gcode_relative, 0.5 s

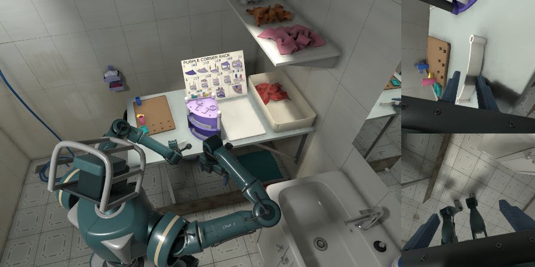R 381 -202 227, 0 0 -100, -18 -98 0, 110. L 570 161 29, 64 55 -54, -41 -35 -84, 30. Base. Camera -152 -491 1165, 57 36 -74, 48 -88 -6

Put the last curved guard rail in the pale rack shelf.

T2 G91 G1 X-1.2 Y-1.4 Z3.6 A-12.7 B14.3 C-1.6 S30.0
